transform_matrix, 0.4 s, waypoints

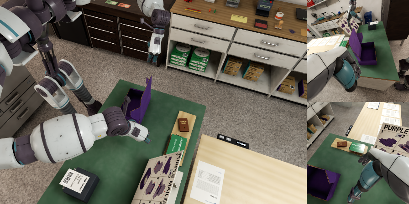R 596 -234 1046, -42 38 -83, 89 1 -45, 119, tips 21 -14 152, 30 129 153, 6 130 154. L 492 237 1058, -25 -1 -97, -46 88 11, 0, tips 30 -55 100, 26 -61 154, 8 -54 93. Base. Camera 821 -627 1879, -19 56 -81, 94 35 3
right matrix: 0.164 0.894 -0.416 0.596 0.926 0.005 0.377 -0.234 0.339 -0.447 -0.828 1.046; gripper: 0.119; thumb: 0.021 -0.014 0.152; index: 0.030 0.129 0.153; middle: 0.006 0.130 0.154
left matrix: -0.850 -0.463 -0.251 0.492 -0.477 0.879 -0.006 0.237 0.223 0.115 -0.968 1.058; gripper: 0.000; thumb: 0.030 -0.055 0.100; index: 0.026 -0.061 0.154; middle: 0.008 -0.054 0.093
base: 0.000 0.000 0.000

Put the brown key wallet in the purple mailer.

right matrix: 0.164 0.894 -0.416 0.596 0.926 0.005 0.377 -0.234 0.339 -0.447 -0.827 1.046; thumb: 0.021 -0.013 0.152; index: 0.030 0.130 0.153; middle: 0.005 0.130 0.154
left matrix: -0.850 -0.463 -0.251 0.492 -0.477 0.879 -0.006 0.237 0.224 0.115 -0.968 1.058; gripper: 0.069; thumb: 0.025 -0.003 0.150; index: 0.025 -0.143 0.143; middle: 0.005 -0.112 0.137
